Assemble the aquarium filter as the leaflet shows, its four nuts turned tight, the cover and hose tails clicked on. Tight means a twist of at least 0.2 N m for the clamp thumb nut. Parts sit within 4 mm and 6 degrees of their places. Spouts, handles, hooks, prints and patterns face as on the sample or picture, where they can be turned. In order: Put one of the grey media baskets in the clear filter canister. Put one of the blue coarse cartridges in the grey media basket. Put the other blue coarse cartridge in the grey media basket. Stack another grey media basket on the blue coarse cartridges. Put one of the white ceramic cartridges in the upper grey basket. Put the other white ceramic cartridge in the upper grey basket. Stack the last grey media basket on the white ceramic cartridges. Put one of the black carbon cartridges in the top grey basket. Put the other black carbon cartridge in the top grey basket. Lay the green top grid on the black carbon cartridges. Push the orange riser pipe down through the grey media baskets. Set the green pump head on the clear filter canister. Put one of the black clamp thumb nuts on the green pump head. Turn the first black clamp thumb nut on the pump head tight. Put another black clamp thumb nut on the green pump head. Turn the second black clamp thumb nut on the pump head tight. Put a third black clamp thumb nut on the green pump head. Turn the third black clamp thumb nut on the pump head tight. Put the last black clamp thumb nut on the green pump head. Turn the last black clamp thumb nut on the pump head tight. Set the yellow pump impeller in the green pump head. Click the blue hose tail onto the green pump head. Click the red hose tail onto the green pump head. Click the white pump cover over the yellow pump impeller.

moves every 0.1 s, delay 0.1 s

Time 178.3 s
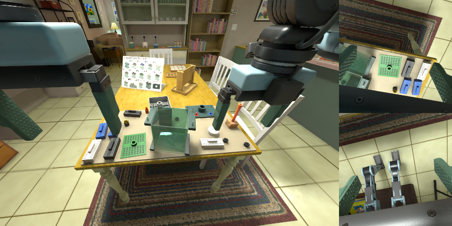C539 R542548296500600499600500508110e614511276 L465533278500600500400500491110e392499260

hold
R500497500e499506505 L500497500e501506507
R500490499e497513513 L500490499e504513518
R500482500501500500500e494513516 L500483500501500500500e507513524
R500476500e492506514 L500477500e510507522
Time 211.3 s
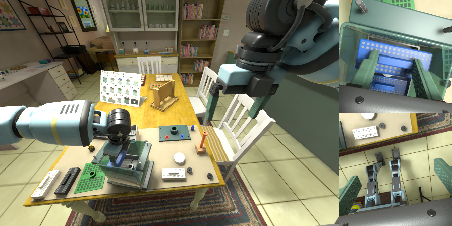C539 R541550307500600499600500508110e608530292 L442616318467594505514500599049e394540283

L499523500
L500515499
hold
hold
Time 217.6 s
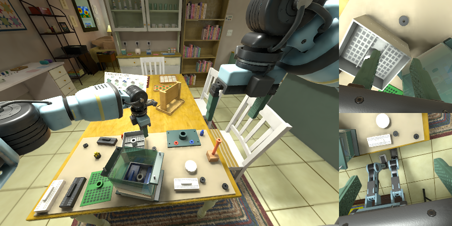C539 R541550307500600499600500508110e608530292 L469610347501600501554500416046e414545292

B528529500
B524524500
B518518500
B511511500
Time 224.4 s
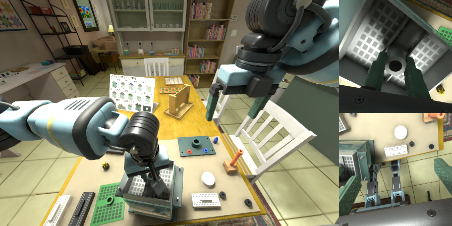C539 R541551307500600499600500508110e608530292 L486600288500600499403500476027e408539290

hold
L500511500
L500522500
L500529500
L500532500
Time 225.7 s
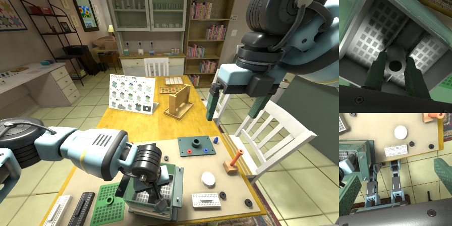C539 R541550307500600499600500508110e608530292 L486628288500600500403500476027e410555291

hold
L500500500500500500517
hold
hold
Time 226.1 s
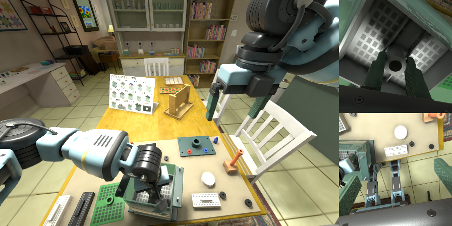C539 R541550307500600499600500508110e608530292 L486629288500600500403500476036e410556291

hold
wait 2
R499508495500502500460e505497496 L500490500
R499518490501507500460e511494491 L500478500
R499530486502520500460e516490486 L499463500500499500500
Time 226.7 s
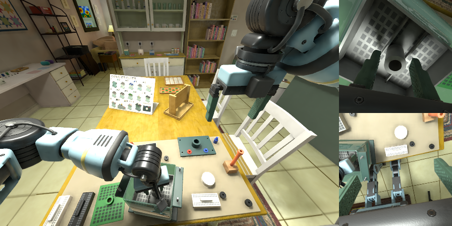C539 R541552306500600499600500507106e609530292 L486628288500600500403500476044e410555291

R499540485502534500472e516488485 L495452501500497500500
R499541487502543500500e511497491 L484446502501492500500
R499538489503547500500e505504497 L471445504502486501500
R499536490503548499500e500505501 L456454504502480501500
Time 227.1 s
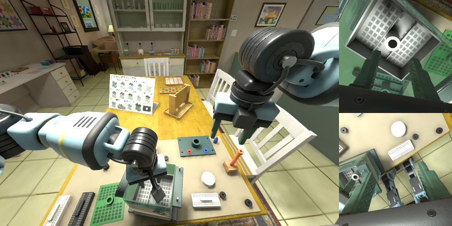C539 R540565301501600502596500471063e614526287 L484611289500600500404500472044e405543289

R499536490502548499500e499506503 L443468503502476501520
R499536490501548498500e497508506 L435485500502474502500
R499534491501548498500e494508507 L432496498503474503500
R500535491501548498500e493509507 L432507496503474503500
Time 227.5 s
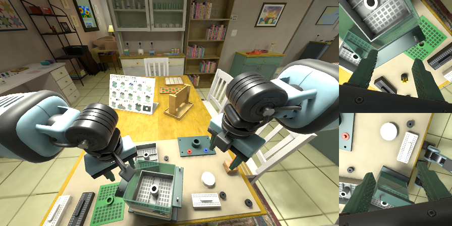C539 R540583295506600503545500411063e614529288 L460593290498600504420501440060e384535275

R500536490500548497500 L433515493502474503500
R500535490500548497500 L435520490501474504500
R499535491499548498500 L437525488501474504500
R499536491499548498500 L439529487501474504500
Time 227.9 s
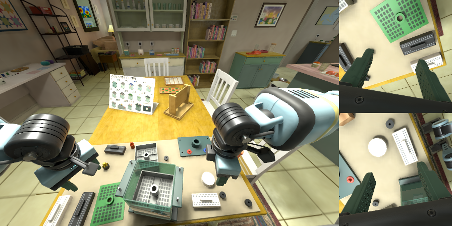C539 R540599291511599497475500403063e611535292 L431599288492599506449501414064e365540252

R499536491498548498500e498518503 L441532485501474504500
R499536492498548498500 L444537484501474504500
R498537493498547499500 L448540483501476504500
R498542494497544500500 L455544484500482503500
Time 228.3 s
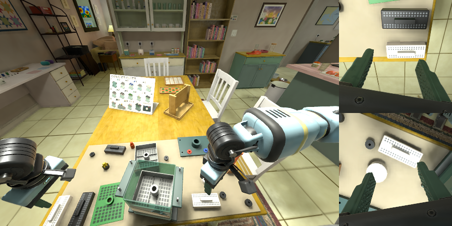C539 R540615287509599487417500444063e610543293 L405613282485599502487500401064e356547229

R498545495497539500500 L464546485500488502500
R499540497499525500500e501521497 L478540490500493502500
R500529499500510500500 L490530496500497501500
R500515500500503500500 L497516499
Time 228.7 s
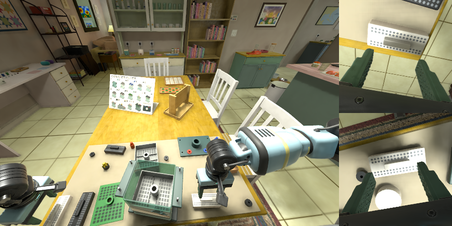C539 R539633284501598480400500496063e612555291 L389632276482598499508500400064e355551219

R500505500
hold
hold
R499508500 L500500500
